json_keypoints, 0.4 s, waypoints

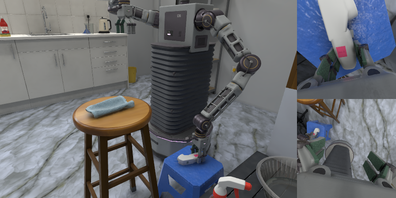R 508 6 1001, 0 0 -100, 0 -100 0, 112. L 313 465 324, -1 1 -100, -25 -97 -1, 49. Camera 1088 996 1052, -56 -74 -38, -80 60 1
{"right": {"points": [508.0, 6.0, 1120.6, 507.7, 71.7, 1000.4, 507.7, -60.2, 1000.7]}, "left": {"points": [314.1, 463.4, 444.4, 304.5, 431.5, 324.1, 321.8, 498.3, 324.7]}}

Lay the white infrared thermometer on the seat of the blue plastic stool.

{"right": {"points": [507.8, 5.9, 1120.6, 507.6, 71.7, 1000.5, 507.6, -60.2, 1000.7]}, "left": {"points": [314.3, 465.8, 443.6, 307.9, 445.6, 323.4, 319.1, 489.1, 323.9]}}
